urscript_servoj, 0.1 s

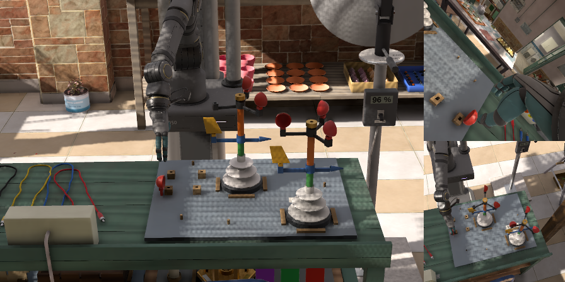R joints -14 26 -24 96 34 26 -31, 588 -25 1014, 0 1 -100, 100 1 0, 52, tips 13 7 104, 17 72 106, 4 72 105. Torso joints 587. Base. Camera 2282 190 1891, -89 -4 -45, -3 100 -3
servoj([-0.2489, 0.4625, -0.4269, 1.6786, 0.5893, 0.4451, -0.5445])
rq_move(91)
set_thumb([0.013, 0.007, 0.104])
set_index([0.017, 0.072, 0.106])
set_middle([0.004, 0.072, 0.105])
set_torso([0.587])
set_base([0.000, 0.000, 0.0000])

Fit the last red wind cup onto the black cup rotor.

servoj([-0.1816, 0.5213, -0.3683, 1.7569, 0.6657, 0.2961, -0.5761])
set_middle([0.003, 0.072, 0.105])
